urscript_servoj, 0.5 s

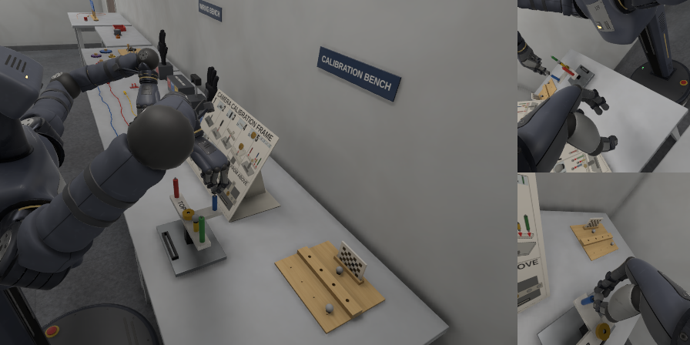R joints 138 18 -115 108 106 -99 135, 457 -112 181, 0 0 -100, 49 -87 0, 9, tips 15 31 124, 24 54 127, 6 55 125, -10 43 56, -22 42 51. L joints 110 75 -88 101 137 -101 -73, 385 329 171, 0 -1 -100, 35 94 0, 46, tips 15 -16 125, 24 -77 125, 6 -77 125, -10 -41 66, -21 -39 60. Torso joints 540. Base. Camera 191 -737 683, 44 70 -55, 87 -49 8
servoj([2.4137, 0.3163, -2.0148, 1.8872, 1.8574, -1.7328, 2.3591]) # right
rq_move(232) # right
set_thumb([0.015, 0.031, 0.124]) # right
set_index([0.024, 0.054, 0.127]) # right
set_middle([0.006, 0.055, 0.125]) # right
set_ring([-0.010, 0.043, 0.056]) # right
set_little([-0.022, 0.042, 0.051]) # right
servoj([1.9268, 1.3062, -1.5445, 1.7559, 2.3958, -1.7702, -1.2681]) # left
rq_move(133) # left
set_thumb([0.015, -0.016, 0.125]) # left
set_index([0.024, -0.077, 0.125]) # left
set_middle([0.006, -0.077, 0.125]) # left
set_ring([-0.010, -0.041, 0.066]) # left
set_little([-0.021, -0.039, 0.060]) # left
set_torso([0.540])
set_base([0.000, 0.000, 0.0000])

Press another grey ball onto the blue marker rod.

servoj([2.4130, 0.3207, -2.0152, 1.8927, 1.8539, -1.7285, 2.3556]) # right
rq_move(255) # right
set_thumb([0.018, 0.045, 0.120]) # right
set_index([0.021, 0.043, 0.122]) # right
set_middle([0.006, 0.052, 0.124]) # right
set_little([-0.021, 0.041, 0.051]) # right
servoj([1.9276, 1.3056, -1.5440, 1.7555, 2.3963, -1.7706, -1.2671]) # left
set_little([-0.021, -0.039, 0.059]) # left
set_base([0.000, 0.000, 0.0002])
